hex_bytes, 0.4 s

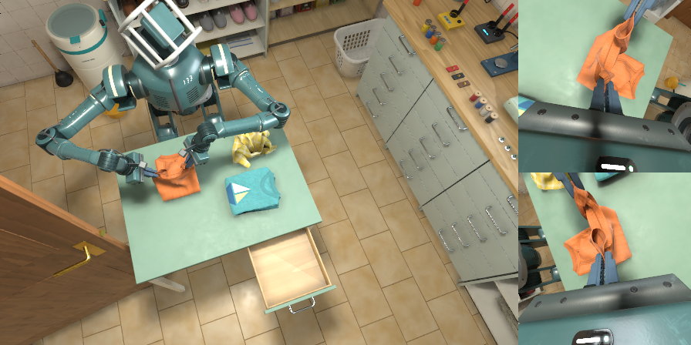R -411 1204 520, 48 86 15, 14 9 -99, 4. L -281 1204 566, -48 86 -17, -49 -10 86, 4. Base. Camera 2184, 0 92 40, 100 0 0

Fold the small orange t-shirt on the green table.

6F35848C888580B796FFF709A8C8E27927FE866FFF800800800
